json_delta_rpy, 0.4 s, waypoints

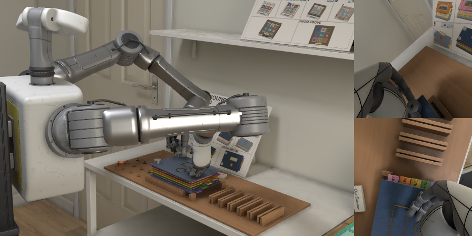R 604 60 121, 19 88 -44, -10 -43 -90, 39, tips 14 23 134, 25 78 136, 7 78 136, -11 79 131. L 633 210 85, -1 0 -100, 5 -100 0, 11, tips 17 -32 122, 18 -69 123, 7 -49 68, -11 -47 60. Base. Camera -328 -1236 697, 53 81 -26, 84 -54 3

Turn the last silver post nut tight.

{"right": {"position": {"x": -0.1, "y": -0.8, "z": -7.9}, "rotation": {"roll": 0.3, "pitch": -0.2, "yaw": 0.0}, "grip": 0.49, "thumb": {"thumb_x": -0.2, "thumb_y": 0.1, "thumb_z": 0.0}, "index": {"index_x": 0.0, "index_y": 0.1, "index_z": 0.0}, "middle": {"middle_x": 0.0, "middle_y": 23.7, "middle_z": 1.4}, "ring": {"ring_x": 0.0, "ring_y": 0.2, "ring_z": 0.0}}, "left": {"position": {"x": 0.9, "y": 1.3, "z": 0.0}, "rotation": {"roll": -0.2, "pitch": -0.1, "yaw": -51.1}, "grip": 0.00, "thumb": {"thumb_x": 0.1, "thumb_y": -8.5, "thumb_z": -2.1}, "index": {"index_x": 0.9, "index_y": 8.0, "index_z": -3.0}, "middle": {"middle_x": 0.0, "middle_y": 0.6, "middle_z": 0.2}, "ring": {"ring_x": 0.0, "ring_y": 0.7, "ring_z": 0.3}}, "base": {"forward": 0.1, "left": 0.0, "turn_left": 0.0}}
